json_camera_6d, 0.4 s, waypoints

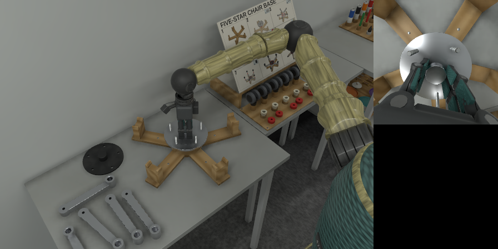R -4 20 1319, 3 71 71, 2 -71 71, 42. Camera 1033, -4 -70 -71
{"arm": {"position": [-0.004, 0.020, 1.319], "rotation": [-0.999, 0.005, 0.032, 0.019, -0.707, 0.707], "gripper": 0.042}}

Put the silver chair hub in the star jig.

{"arm": {"position": [-0.004, 0.021, 1.319], "rotation": [-0.999, 0.006, 0.032, 0.018, -0.707, 0.707], "gripper": 0.033}}
